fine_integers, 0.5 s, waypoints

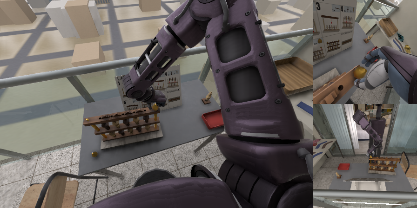R 417 -91 288, -3 7 -100, 32 -94 -8, 41, tips 13 13 104, 20 66 105, 6 67 105, -8 34 55, -18 33 50. Base. Head -15 54. Camera 122 -20 722, 56 -15 -81, -25 -97 0
41679,-9142,28763,-30253,-4999,303,4137,1270,1255,10446,1981,6623,10498,560,6679,10528,-844,3353,5523,-1806,3275,4987,0,0,0,-2548,9490

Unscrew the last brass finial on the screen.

41627,-9098,27804,-30245,-5019,285,3923,1272,1557,10446,1981,6333,10499,559,6385,10528,-848,3344,5523,-1749,3306,4909,-16,-34,-9,-2542,9486
